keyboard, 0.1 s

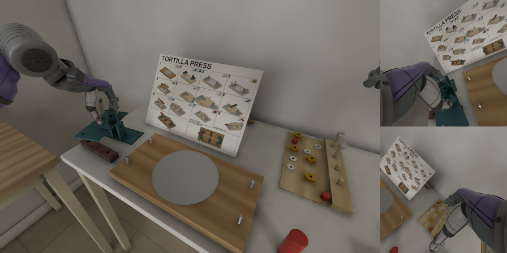R 276 101 203, 0 100 0, 25 0 97, 96, tips 15 -12 123, 21 106 124, 4 106 125, -13 107 122. L -239 265 416, 0 100 1, -26 1 -97, 40, tips 15 -19 124, 24 -73 125, 6 -74 125, -11 -43 55. Base. Camera 447, 0 59 81, 100 0 0

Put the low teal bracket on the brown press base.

L> x15
